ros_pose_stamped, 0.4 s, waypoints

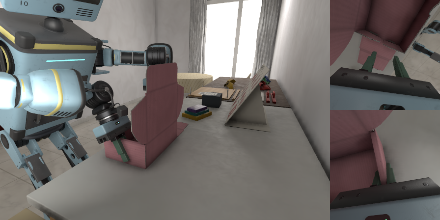R 534 -115 25, 46 0 -89, 0 -100 0, 9. L 502 144 111, 0 0 -100, -98 -20 0, 48. Base. Camera 865 -516 331, -43 85 -30, 90 45 0
right_pose: {position: {x: 0.5336, y: -0.1155, z: 0.0250}, orientation: {x: 0.971, y: -0.001, z: 0.238, w: 0.002}}
right_gripper: {position: 0.0090}
left_pose: {position: {x: 0.5020, y: 0.1442, z: 0.1110}, orientation: {x: -0.774, y: 0.633, z: 0.002, w: 0.001}}
left_gripper: {position: 0.0478}
base: {forward: 0.0000, left: 0.0000, turn_left: 0.000}

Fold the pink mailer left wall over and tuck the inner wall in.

right_pose: {position: {x: 0.5354, y: -0.1154, z: 0.0249}, orientation: {x: 0.971, y: -0.002, z: 0.238, w: 0.001}}
right_gripper: {position: 0.0000}
left_pose: {position: {x: 0.5018, y: 0.2182, z: 0.1040}, orientation: {x: -0.950, y: 0.313, z: 0.006, w: 0.001}}
left_gripper: {position: 0.0007}
